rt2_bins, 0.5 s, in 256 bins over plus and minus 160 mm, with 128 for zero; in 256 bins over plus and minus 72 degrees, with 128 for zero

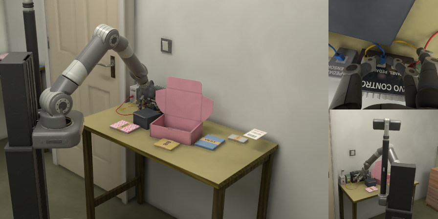R 538 539 67, 35 35 -87, -78 62 -7, 11, tips 0 -19 176, 30 95 176, 0 15 178, -30 94 176. Camera 407 -1860 987, 7 93 -37, 100 -7 2

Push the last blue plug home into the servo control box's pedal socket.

0 126 126 128 126 126 125 254 128 123 130 128 128 128 128 135 132 128 128 128
